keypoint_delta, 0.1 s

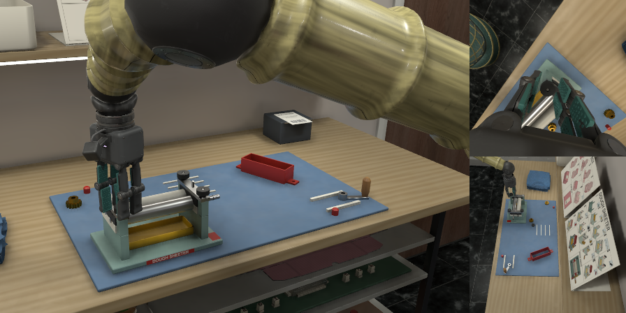R -195 424 837, 0 100 0, -80 0 60, 34. Base. Camera 562, 1 37 93, 100 -3 0

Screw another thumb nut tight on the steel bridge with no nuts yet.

R501500500510501523489501478 B500500500
